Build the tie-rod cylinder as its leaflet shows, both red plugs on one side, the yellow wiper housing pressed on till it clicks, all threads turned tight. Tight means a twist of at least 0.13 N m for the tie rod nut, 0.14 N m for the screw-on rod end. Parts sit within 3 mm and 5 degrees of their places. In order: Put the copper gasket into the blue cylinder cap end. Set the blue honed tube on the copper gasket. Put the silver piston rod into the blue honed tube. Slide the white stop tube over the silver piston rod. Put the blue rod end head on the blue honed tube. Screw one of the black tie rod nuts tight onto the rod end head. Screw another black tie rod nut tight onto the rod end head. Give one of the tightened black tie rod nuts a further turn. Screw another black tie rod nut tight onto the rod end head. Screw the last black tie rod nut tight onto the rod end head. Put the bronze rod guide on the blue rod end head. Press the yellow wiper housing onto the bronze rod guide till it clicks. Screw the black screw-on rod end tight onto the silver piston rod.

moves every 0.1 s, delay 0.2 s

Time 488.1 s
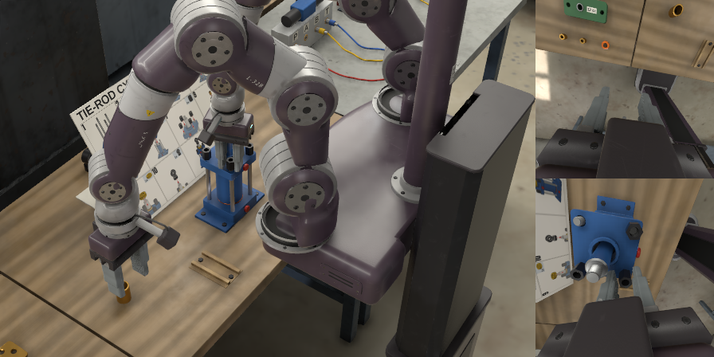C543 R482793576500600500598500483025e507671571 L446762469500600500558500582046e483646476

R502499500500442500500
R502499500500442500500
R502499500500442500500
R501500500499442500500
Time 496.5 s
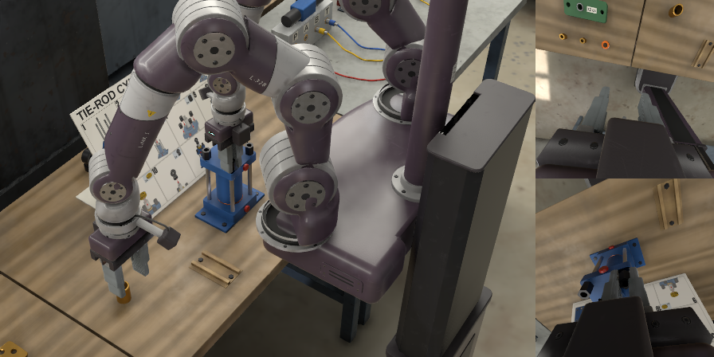C543 R482793576500600500426500433016e506671571 L446762469500600500558500582046e484647476

R500500501501559500500
R501500501501559500500
R501500501501559499500
R501500501501559499500
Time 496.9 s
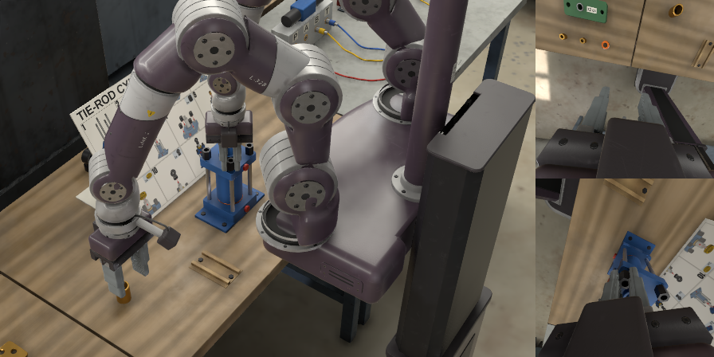C543 R482793576499600499400500509016e507671571 L446762469500600500558500582046e484646476

R501500501501558499500
R501500501501558499500
R501500501501558499500
R502500500500558499500
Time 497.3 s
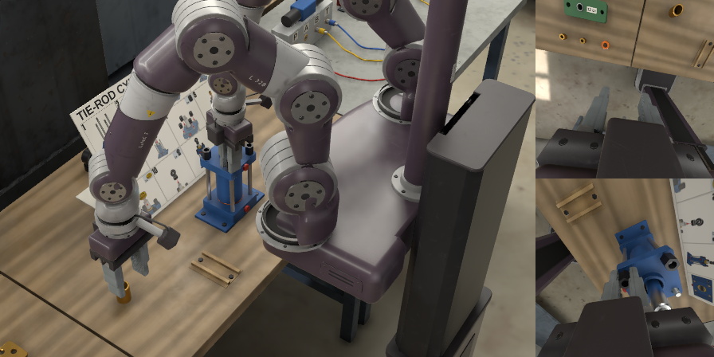C543 R482793576499600499443500582016e507671571 L446762469500600500558500582046e484646476

R502500500500558499500
R502500500500559499500
R502500500500559499500
R502500500500558499500
